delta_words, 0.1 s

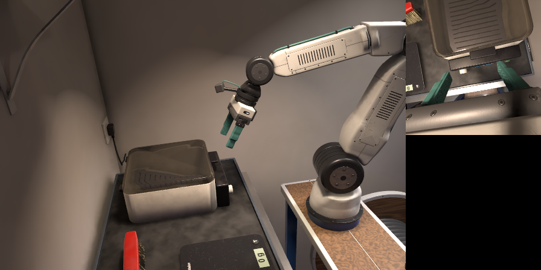R 36 434 927, -47 88 -6, -12 0 99, 88. Camera 1591, -4 41 91, 100 9 0

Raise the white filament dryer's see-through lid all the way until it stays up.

R left 11 down 17 away 20 tipleft 2
